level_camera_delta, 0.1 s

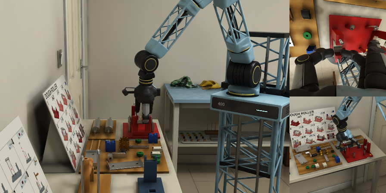R 8 456 1607, -1 98 21, -6 -21 98, 18, tips 0 -22 158, 30 103 173, 0 19 160, -30 95 176. Base. Camera 1404, 0 21 98, 100 -2 0

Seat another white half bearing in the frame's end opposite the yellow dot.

R500506500500500500485t500507497i500505497m500488494r500500500 B500500500
